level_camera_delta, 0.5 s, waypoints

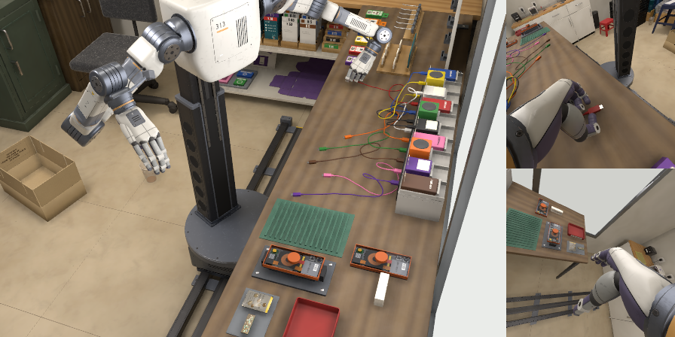R -319 865 1046, 0 100 0, 67 0 -74, 96, tips 15 -12 123, 21 106 124, 4 106 125, -13 107 122, -28 104 102. L 336 1231 1933, -29 94 19, 56 0 83, 11, tips 17 -29 106, 17 -66 108, 6 -43 74, -10 -40 66, -21 -39 60. Base. Camera 1237, -4 66 75, 100 6 0

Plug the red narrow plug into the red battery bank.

R500500500 L500512500500500500499t500500500i500500500m500500500r500500500l500500500 B500500500
